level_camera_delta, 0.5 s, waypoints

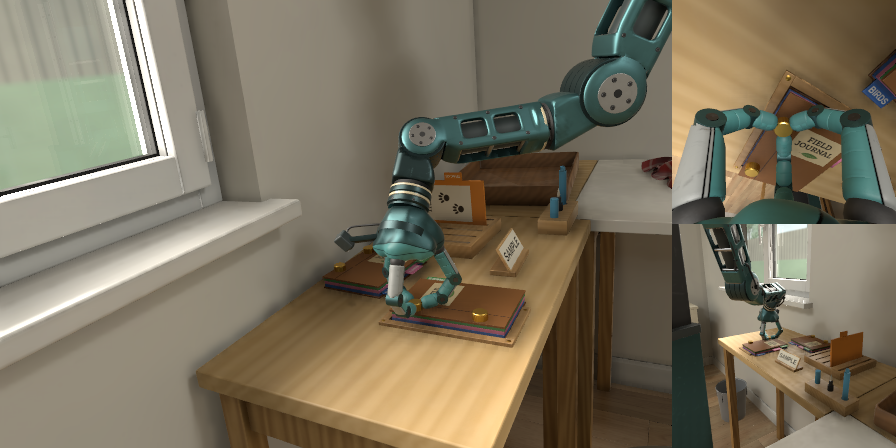R 74 353 697, 1 100 0, 53 -1 85, 17, tips 0 -17 136, 14 8 135, -15 9 135. Base. Camera 374, -4 28 96, 99 12 0

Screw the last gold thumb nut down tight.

R499499499499522501506t500497500i502501500m497501501
